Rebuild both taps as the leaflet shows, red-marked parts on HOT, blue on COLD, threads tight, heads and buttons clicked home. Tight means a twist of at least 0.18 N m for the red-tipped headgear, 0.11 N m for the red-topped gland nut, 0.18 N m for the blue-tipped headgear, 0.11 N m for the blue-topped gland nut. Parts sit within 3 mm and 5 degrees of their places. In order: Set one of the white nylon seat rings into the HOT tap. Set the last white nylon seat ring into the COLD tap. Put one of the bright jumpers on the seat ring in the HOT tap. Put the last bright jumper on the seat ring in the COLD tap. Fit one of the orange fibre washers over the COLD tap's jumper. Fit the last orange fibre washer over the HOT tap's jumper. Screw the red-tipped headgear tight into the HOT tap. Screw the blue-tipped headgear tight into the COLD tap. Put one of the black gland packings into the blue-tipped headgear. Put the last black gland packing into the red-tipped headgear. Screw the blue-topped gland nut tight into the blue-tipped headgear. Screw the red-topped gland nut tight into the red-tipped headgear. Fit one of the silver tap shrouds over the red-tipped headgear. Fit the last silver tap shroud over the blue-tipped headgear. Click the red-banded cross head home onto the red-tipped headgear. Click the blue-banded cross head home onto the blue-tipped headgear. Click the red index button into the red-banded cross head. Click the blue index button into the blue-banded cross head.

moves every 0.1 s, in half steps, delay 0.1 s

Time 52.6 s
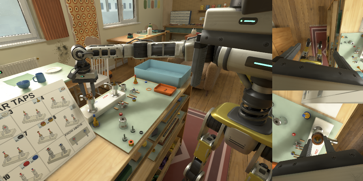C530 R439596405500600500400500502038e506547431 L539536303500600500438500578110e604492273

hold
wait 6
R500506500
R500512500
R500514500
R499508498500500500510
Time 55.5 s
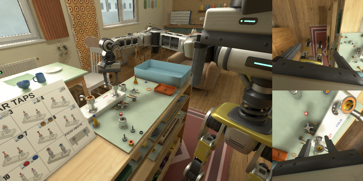C530 R467594429500600500400500493046e531536462 L539536303500600500438500578110e604492273

R583512565499492498500e587472537
R583512565499494498500
R583514567500496500500
R583512567500496500500
R583512567
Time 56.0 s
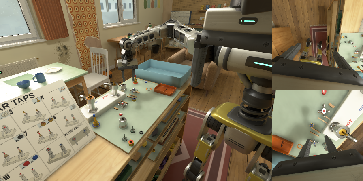C530 R492598448499600500401499486046e561526473 L539536303500600500438500578110e604492273

R581512565e588490505
R581514565
R580524563
R574540559501500497500
R557564547e538514498
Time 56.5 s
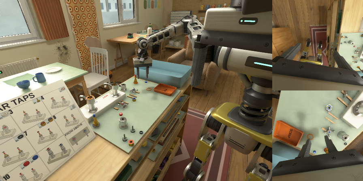C530 R512601464499600500401499485046e580524473 L539536303500600500438500578110e604492273

R538582532e519528504
R520582518
R507570506e477516507
R500546500e474498504
R499526498e479492502
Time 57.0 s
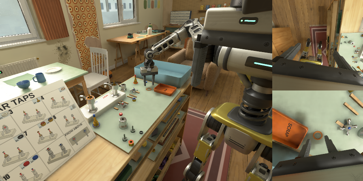C530 R521622472500600500401500485046e581528474 L539536303500600500438500578110e604492273

R500512500e489492500
hold
hold
hold
hold
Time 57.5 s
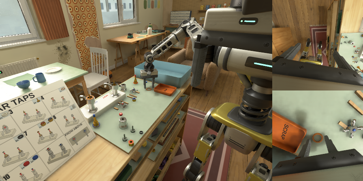C530 R521624472500600500401500485046e580528474 L539536303500600500438500578110e604493273

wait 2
R500510500
R500520500
R500520500
R500512500
hold
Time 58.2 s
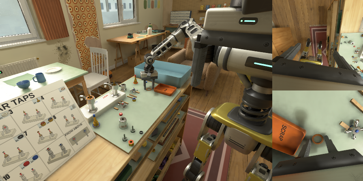C530 R521627472500600500401500485046e578529474 L539536303500600500438500578110e604492273

hold
R500500500500500500488
hold
hold
R500500500500500500494
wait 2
R492482495
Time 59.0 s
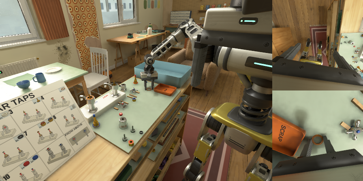C530 R521628472500600500401500485038e578529474 L539536303500600500438500578110e604493273

R478464487
R457450476
R438444466e470494501
R427442460e458502501
R421442457e446504499
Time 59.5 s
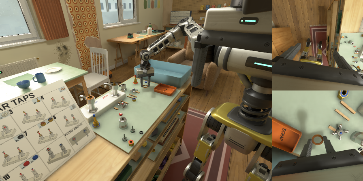C530 R512618467500600500401500485038e574527474 L539536302500600500438500578110e604492273

R420442458e441504497
R421442457e440508495
R421442457e437510492
R421442457e434516489
R421444457
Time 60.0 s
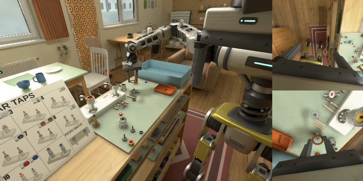C530 R491602456500600500401500485038e559528473 L539536303500600500438500578110e604492273

R419444456
R416454455
R419470456
R441508469
R468540484
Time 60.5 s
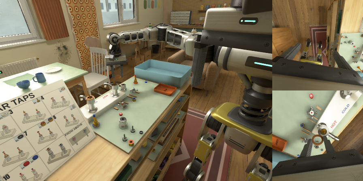C530 R468589442501600500401501485038e535535465 L539536302500600500438500578110e604492273

R490542495
R497528499
hold
R500504500
hold
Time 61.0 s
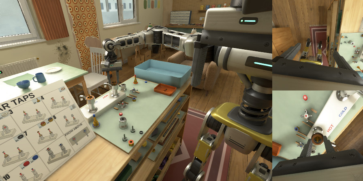C530 R465597441500600500401500485038e534536464 L539536302500600500438500578110e604492273

hold
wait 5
R500506500
R500512500
R500514500
R500510500500500500510
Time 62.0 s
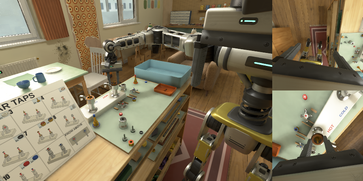C530 R466599441500600500401500485038e534536464 L539536303500600500438500578110e604492273

R500504500500500500508
hold
hold
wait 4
R505484507
R512472519500500500490
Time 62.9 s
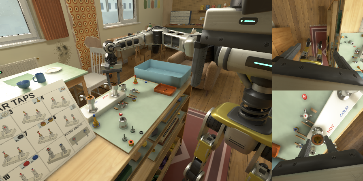C530 R465599441500600500401500485046e533536464 L539536303500600500438500578110e604492273

R526476546500502500491
R540490570500502500500e555484526
R549504584500502500500
R550512586
R551514588500502500500
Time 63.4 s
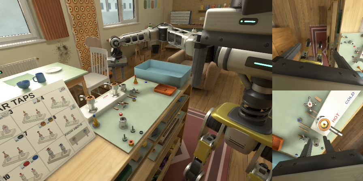C530 R475596457500600500401500487037e547531470 L539536303500600500438500578110e604492273

R551514588500504500500
R551516588e546494513
R548516586500502500500e543504511
R548516586500502500500
R549516584500504500500
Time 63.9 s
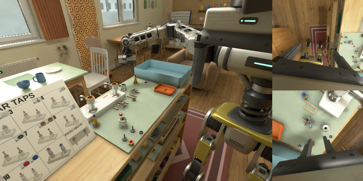C530 R487600479500600500401500489037e557529473 L539536303500600500438500578110e604492273

R544518575
R536520561
R521520537
R509518518
R502512506
